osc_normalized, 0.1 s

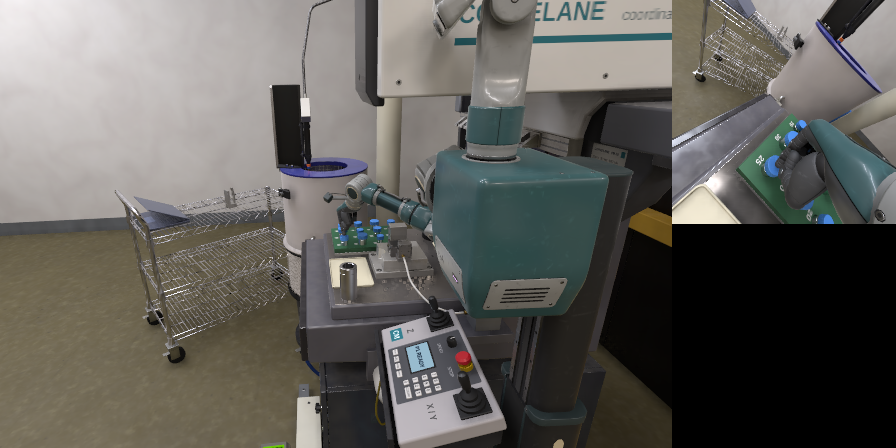R 233 -745 75, 0 -1 -100, 30 -96 1, 0, tips 21 44 80, 17 47 124, 6 43 74, -10 40 66, -22 39 60. Base. Camera 293 559 610, -2 -93 -36, -100 3 -3

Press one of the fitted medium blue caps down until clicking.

[-0.004, 0.002, -0.015, 0.000, 0.000, 0.000, 1.00, 0.000, 0.000, 0.000, 0.000, 0.000, 0.000, 0.000, 0.000, 0.000, 0.000, 0.000, 0.000, 0.000, 0.000, 0.000, 0.000, 0.000, 0.000]
